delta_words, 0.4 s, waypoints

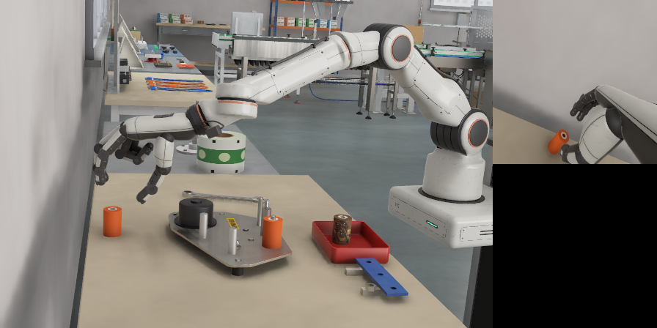R -232 386 1377, -39 92 2, -92 -39 3, 67, tips 22 22 177, 34 111 178, 9 111 178, -14 57 94, -30 55 85. Base. Camera 1347, 1 23 97, 100 -6 0

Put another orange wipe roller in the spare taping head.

R left 26 down 18 near 2 cw 1 tipleft 1t500501500i500500500m500499500r500500500l500500499 B500500500
